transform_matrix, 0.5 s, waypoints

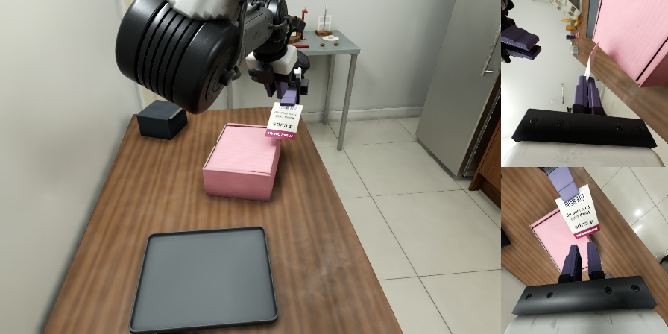R 13 7 1099, 23 33 -92, 82 -58 0, 13. L 64 113 1010, -29 -93 -24, 10 22 -97, 0. Base. Camera -130 -712 1401, 9 81 -58, 99 -12 -1
right matrix: 0.531 0.816 0.228 0.013 0.747 -0.578 0.328 0.007 0.400 -0.004 -0.917 1.099; gripper: 0.013
left matrix: -0.952 0.102 -0.288 0.064 0.304 0.221 -0.927 0.113 -0.031 -0.970 -0.242 1.010; gripper: 0.000
base: 0.000 0.000 0.000

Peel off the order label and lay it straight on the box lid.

base: 0.001 -0.007 0.235
